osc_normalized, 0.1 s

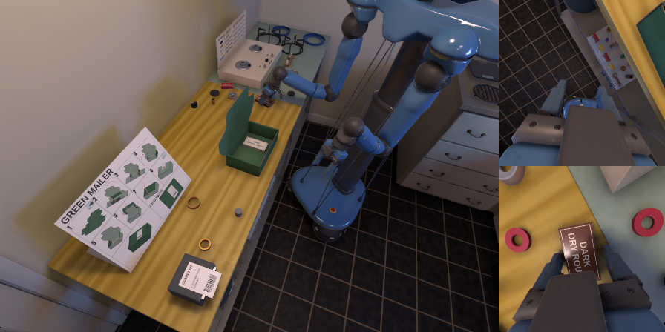R 386 -427 19, 13 -31 -94, -92 -39 0, 78. L 457 200 124, 41 0 -91, 1 -100 0, 60. Base. Camera 1060 672 1003, -29 -54 -79, -90 44 3

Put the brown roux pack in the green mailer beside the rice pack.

[0.000, 0.000, -0.005, 0.000, 0.000, 0.000, -0.58, 0.000, 0.000, 0.000, 0.000, 0.000, 0.000, -0.27, 0.000, 0.000, 0.000]
